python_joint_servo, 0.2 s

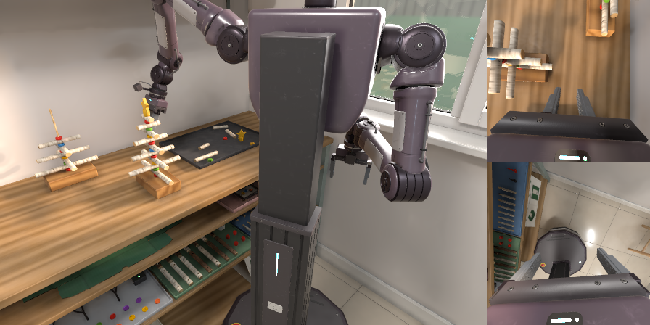R joints -21 8 -22 117 -8 -95 31, 307 -105 23, 0 0 -100, 0 -100 0, 110. L joints -2 124 -61 103 -46 15 65, 121 654 171, -34 16 -92, 42 91 0, 31. Torso joints 806. Base. Camera -751 -184 611, 80 39 -47, 43 -90 -1
right.servo_j([-0.365, 0.144, -0.390, 2.046, -0.133, -1.656, 0.547])
right.gripper.move(0.110)
left.servo_j([-0.033, 2.172, -1.062, 1.790, -0.799, 0.255, 1.141])
left.gripper.move(0.031)
torso.move(0.806)
base.move(0.000, 0.000, 0.000)

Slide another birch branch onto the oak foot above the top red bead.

right.servo_j([-0.365, 0.144, -0.390, 2.048, -0.133, -1.659, 0.547])
left.servo_j([-0.050, 2.129, -0.958, 1.846, -0.833, 0.218, 1.244])
torso.move(0.805)
